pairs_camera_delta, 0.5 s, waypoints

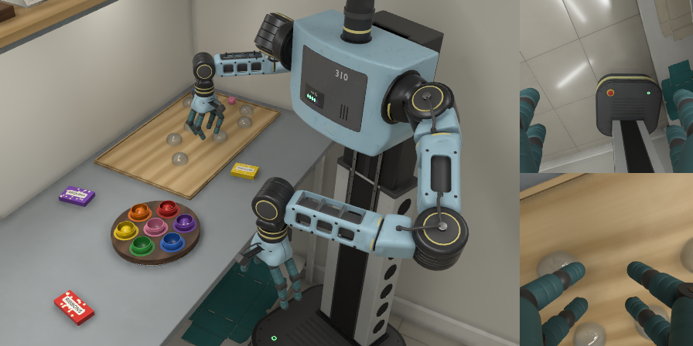R -170 -134 1837, -3 81 59, -74 38 -56, 35, tips 18 -26 131, 19 26 131, -19 26 131, -19 -26 131. L 22 228 1234, -2 80 59, -64 -47 61, 112, tips 19 66 131, 19 -66 131, -19 -66 131, -19 66 131. Base. Camera 1051, 2 -80 -59

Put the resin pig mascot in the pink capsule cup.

R: position x=+25 y=-132 z=+182 rotation rx=+0.5 ry=-14.4 rz=-11.5 thumb thumb_x=+0 thumb_y=+0 thumb_z=+0 index index_x=+0 index_y=-1 index_z=+0 middle middle_x=+0 middle_y=+0 middle_z=+0 ring ring_x=+0 ring_y=+0 ring_z=+0 | L: position x=+0 y=-1 z=+0 rotation rx=+0.0 ry=+0.0 rz=+0.0 | base forward=+0 left=+0 turn_left=+0.0
